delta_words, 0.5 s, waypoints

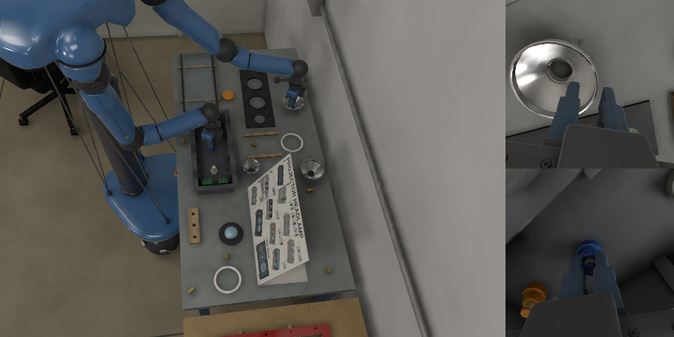R -96 1537 1034, 0 100 0, -38 0 -93, 13. L 267 1508 1256, 0 100 -1, -39 -1 -92, 23. Base. Camera 1587, 5 86 51, 100 -6 0

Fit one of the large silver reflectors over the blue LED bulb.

R down 3 near 5 tipaway 0 close 13 L right 1 down 1 B500500500
